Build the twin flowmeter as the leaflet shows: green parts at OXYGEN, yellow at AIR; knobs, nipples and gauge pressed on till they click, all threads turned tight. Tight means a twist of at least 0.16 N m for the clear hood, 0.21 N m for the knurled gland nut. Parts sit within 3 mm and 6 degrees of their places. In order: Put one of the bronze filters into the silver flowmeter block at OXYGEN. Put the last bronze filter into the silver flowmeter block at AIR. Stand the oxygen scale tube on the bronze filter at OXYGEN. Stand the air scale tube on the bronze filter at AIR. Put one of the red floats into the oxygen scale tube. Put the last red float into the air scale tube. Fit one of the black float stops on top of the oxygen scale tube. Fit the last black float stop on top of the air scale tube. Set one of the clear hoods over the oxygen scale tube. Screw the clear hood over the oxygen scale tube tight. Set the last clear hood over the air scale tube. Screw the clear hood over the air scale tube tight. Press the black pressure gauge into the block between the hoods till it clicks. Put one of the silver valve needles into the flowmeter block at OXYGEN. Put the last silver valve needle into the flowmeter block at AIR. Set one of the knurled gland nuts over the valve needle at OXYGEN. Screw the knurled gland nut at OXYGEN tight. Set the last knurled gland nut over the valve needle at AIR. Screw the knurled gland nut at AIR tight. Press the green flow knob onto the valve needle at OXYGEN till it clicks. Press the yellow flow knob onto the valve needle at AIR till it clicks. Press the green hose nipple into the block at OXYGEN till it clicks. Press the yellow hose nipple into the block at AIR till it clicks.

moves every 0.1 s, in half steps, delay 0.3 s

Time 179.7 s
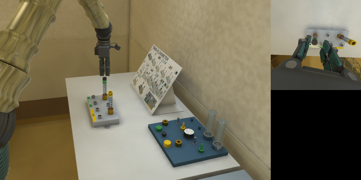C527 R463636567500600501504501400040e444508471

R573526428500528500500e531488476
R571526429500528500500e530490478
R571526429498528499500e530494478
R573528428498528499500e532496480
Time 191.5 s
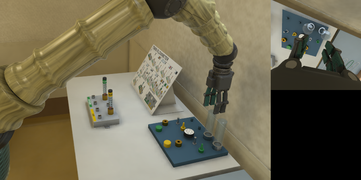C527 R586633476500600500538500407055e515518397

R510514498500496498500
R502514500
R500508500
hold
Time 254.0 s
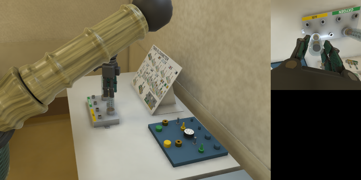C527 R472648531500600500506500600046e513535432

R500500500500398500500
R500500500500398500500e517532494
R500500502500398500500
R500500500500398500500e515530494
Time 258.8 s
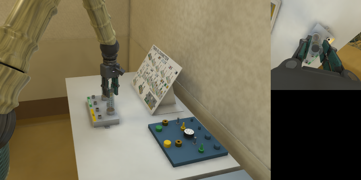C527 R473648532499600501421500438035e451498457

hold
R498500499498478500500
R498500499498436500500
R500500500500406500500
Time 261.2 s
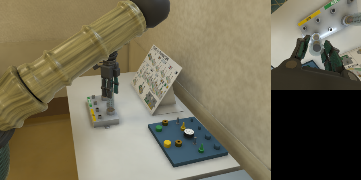C527 R473648531500600500539500592046e511532433

R500500500500394500500
R500500500500414500500e517530494
R498498500500456500500
hold
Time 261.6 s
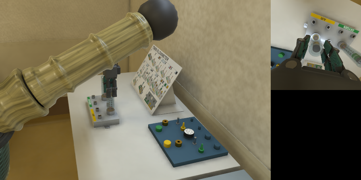C527 R472648531500600500460500591046e517540431

hold
R500500500500500500485
hold
hold
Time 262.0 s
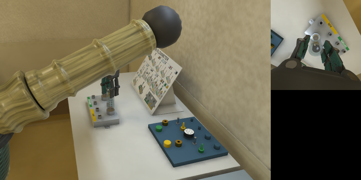C527 R472648531499600500427499569046e519544430

hold
R500500500500522500500
R500500500500564500494e489480505
R500500500500594500500
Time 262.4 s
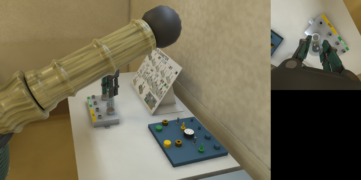C527 R472648531499600500427499568036e519544430

R500500500500606500500e479468507
R500500498500608500500
R500500498500606500500e476464510
R500502498500606500500
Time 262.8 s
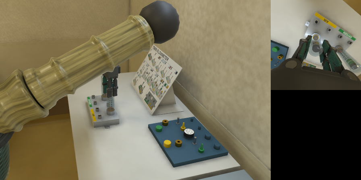C527 R472648531499600500461500592036e517540431

R500502498498606500500e468460514
R500502498498606500500e466460513
R500502498498606499500e463460516
R499502496498606499500
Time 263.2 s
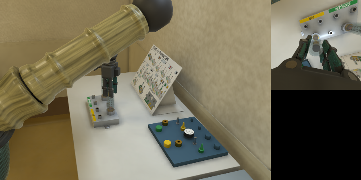C527 R472648531499600501540500592036e511532433

R499502496498608500500
R499502496498606500500e452456520
R499502496496606501500
R499502496496606501500e442458525
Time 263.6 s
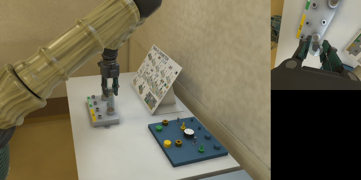C527 R473648531500600501594500535036e503523436

R499502496496606501500e438460526
R499502496498608499500e435460529
R499502496498608499500
R499502496498606500500
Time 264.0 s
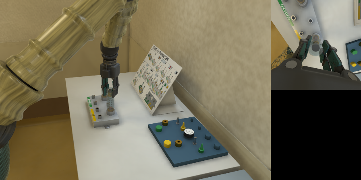C527 R473648531499600501590501456036e492514441

R499502496498606500500e423468532
R499502496498606499500
R499504496498606499500e420476533
R499502496498590500500
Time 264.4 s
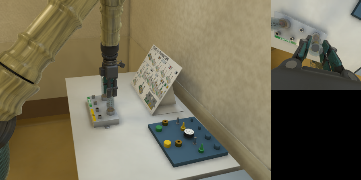C527 R473648531499600501530501405036e478505446

R499502496498550500500
hold
R499502496500506500500
hold
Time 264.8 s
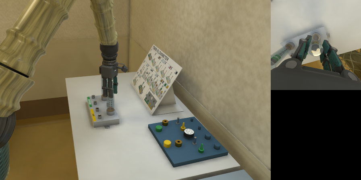C527 R472648532499600500459500409036e463500452

hold
R499502496498502500512
hold
hold
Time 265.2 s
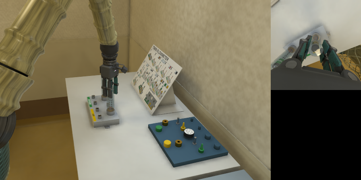C527 R472648532500600500453500412035e461500453

hold
hold
hold
hold
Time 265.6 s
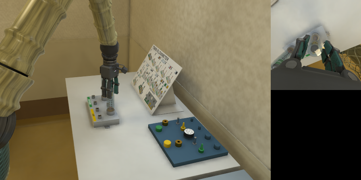C527 R472649531499600499452499412048e461500453

hold
R500500498
hold
R500500500
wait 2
R500482500
R500462500
R500446498
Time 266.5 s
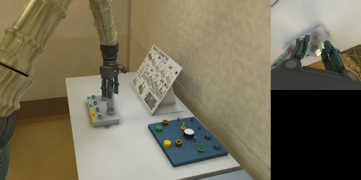C527 R473649531499600499452499412048e461500453

R500442500502500500518e498472466
R502450500e500478469
R510462498e502484477
R524484490e512494483
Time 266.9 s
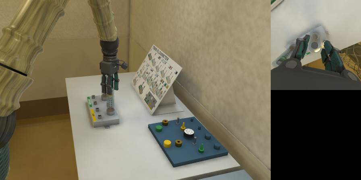C527 R473642531499600500452499412048e460496450

R543502483498502500500e525504485
R569518472498504500500e542512485
R588526465500504500500e551516483
R594530462500504500500e557520480
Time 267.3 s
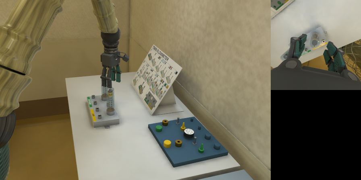C527 R475633530500600500452500412066e461493444

R596532462500504498500e557524480
R596530464500504498500
R594530464500504500500
R596530462500504500500
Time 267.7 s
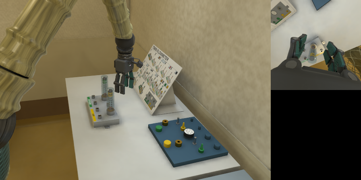C527 R493639522499600500450499413066e472496440

R596528462500504498500e552528477
R594528462501504498500e553530474
R596530462500504498500e551532475
R594530464500504498500e550534477
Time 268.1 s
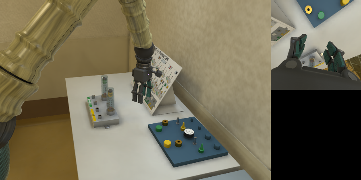C527 R514645514499600500447499415066e484502435

R594530462500504498500
R594528464500504500500
R590528465500504500500
R580524467501504498500e540536478
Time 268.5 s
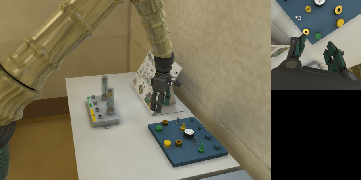C527 R535652505499600500445499417066e497510429

R569522472501504498500e534532479
R554516478e528528487
R543516483500502498500e521522493
R530516488
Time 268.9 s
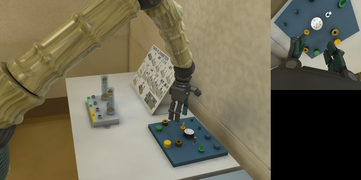C527 R555658497499600500442499418066e507518424

R517518494
R510518498
R504514499
R500508500
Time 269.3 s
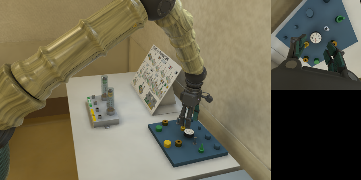C527 R565662492500600500441500419066e512524421

hold
hold
hold
hold
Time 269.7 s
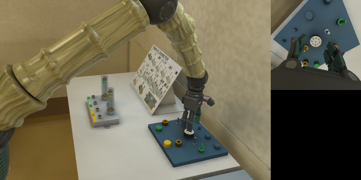C527 R567666492500600500441500419066e513526422

R500518500
R500536500
R500544500
R500542500
R500532498
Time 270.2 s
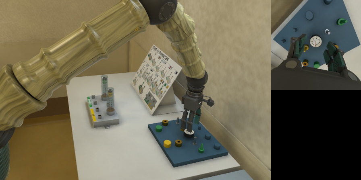C527 R567667492500600500441500419066e513527423

R500520500
R498508500
hold
hold
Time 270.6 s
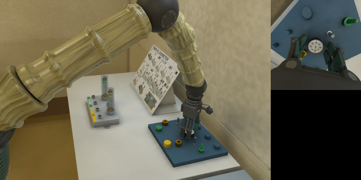C527 R567676492500600500441500419066e515532426

R500498500500502500472
hold
hold
R498500500
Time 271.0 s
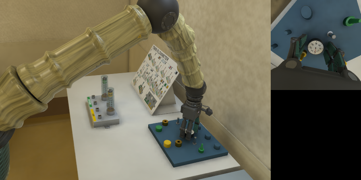C527 R567677492500600500441500419066e515533426

hold
hold
R498482500e501492487
R498462500
R498448500
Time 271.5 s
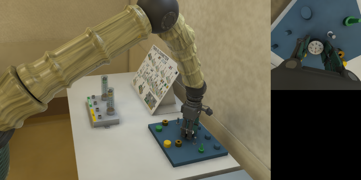C527 R567677492500600500440500420046e515533426

R491446504
R475456515
R456466523
R436468534e468466518
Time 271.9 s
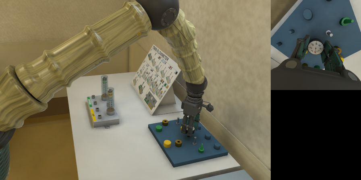C527 R567671492500600500440500420046e514529423

R420462545e460462522
R413460549e453460528
R411460549e450462531
R411462549e450464529
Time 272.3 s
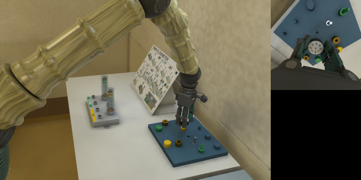C527 R558663497500600500440500420046e508522426

R413462549500502502500e450466529
R415462548e450468529
R415460548e449470527
R411462549e449472525
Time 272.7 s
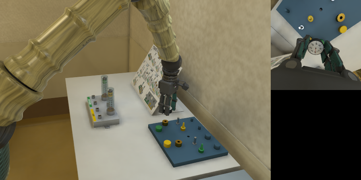C527 R539654508500600500440500420046e497513432

R413462549500500500500e449474525
R413462549e447476526
R413462549e446478524
R415462548500502500500e446480524
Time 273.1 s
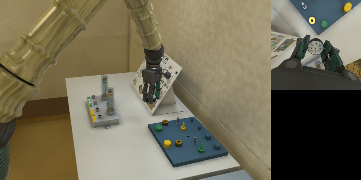C527 R520646519500600500439500421046e485506439

R413462549e448480523
R413462549e446482524
R415464548e446486522
R420470545e452492520
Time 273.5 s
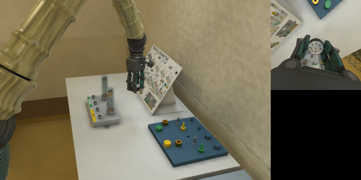C527 R501637530500600500439500421046e473500445

R426480541e456496523
R437496536500502502500e465502525
R450514529e474510527
R456536523e482518533
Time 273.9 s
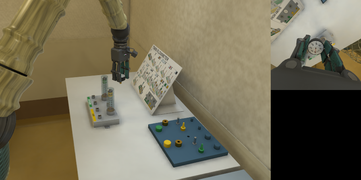C527 R483630541500600500438500421046e460497450

R466556519e487526538
R478576512e496536542
R489588505e504544542
R496584501e508544539
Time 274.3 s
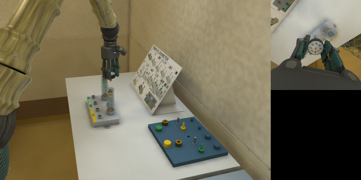C527 R471633548500600499438499422046e454499457

R498574500e506538533
R498560500e505532528
R500546500e503526520
R500530498e503518514
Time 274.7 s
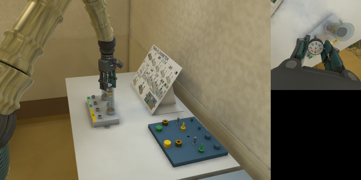C527 R468651550499600499438499422046e454508466

R500518498
R500508498
R500502500
hold
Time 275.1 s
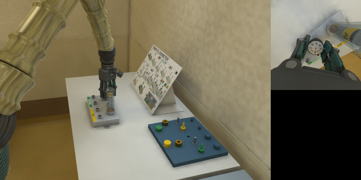C527 R467662550500600500438499422046e455514471

hold
hold
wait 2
R500506502
R500514502
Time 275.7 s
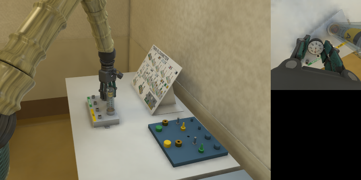C527 R468663550500600500438500422046e455515472

R499518502
R498516500
R500516500
R500516500
R498514500
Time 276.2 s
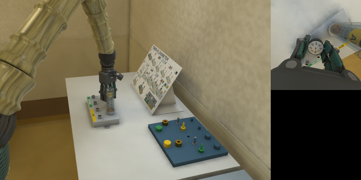C527 R468665550500600500438499422046e456517473

R498510500
hold
hold
hold
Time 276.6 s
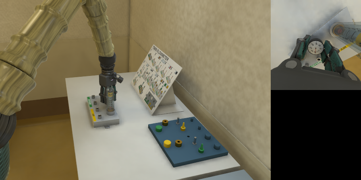C527 R468669550500600500438500422046e456519475

hold
R500514500
R500524500
R500530500
R500534500
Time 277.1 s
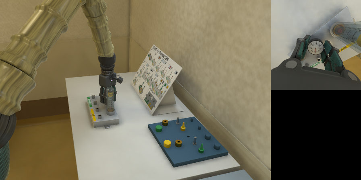C527 R468669550500600500438500422046e455519475

R500536500
hold
hold
R500522500
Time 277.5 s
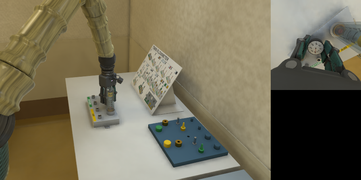C527 R468670550500600500438500422046e456520475

R500510500
R500502500
R500496500
hold
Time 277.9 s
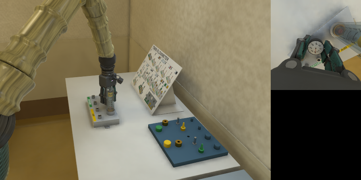C527 R468670550499600500438500422046e456520475

hold
R498496500500500500513
hold
hold
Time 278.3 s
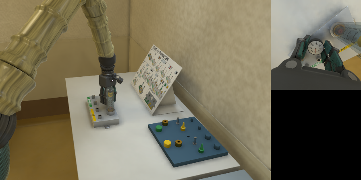C527 R468670550500600500438500422046e455519475

R500500500
hold
hold
hold
R500482500e504490491
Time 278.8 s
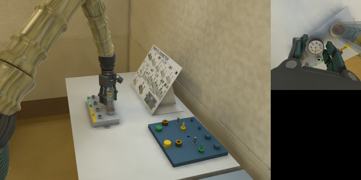C527 R468669550500600500438500422059e455519475

R500460500e501476481
R500434498e497462470
R500416498e493452463
R500400500e491446457
R502398500e493448454
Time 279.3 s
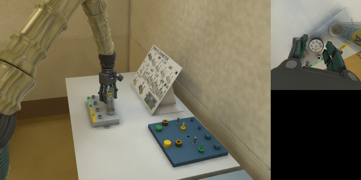C527 R468665551500600500438500422059e455516473

R508404498e497456455
R517416496498500500469e504464458
R532438490498496500500e517474463
R548460486500490500500e531486467
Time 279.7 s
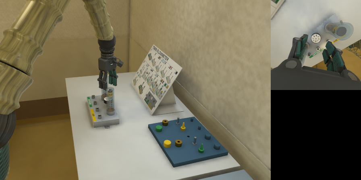C527 R468644550500600501438500422059e453505463

R567484481500484500500e548500471
R584506473500478500500e564512474
R592524471500476500500e572522476
R596534470500478500500e573530480
